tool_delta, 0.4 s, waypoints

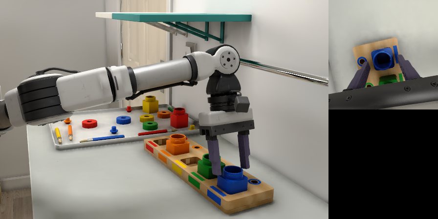R 145 322 740, 11 97 -23, -89 -1 -46, 64. Base. Camera 402, 0 26 97, 100 -1 0

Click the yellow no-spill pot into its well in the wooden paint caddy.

R372504450509495470503 B500500500
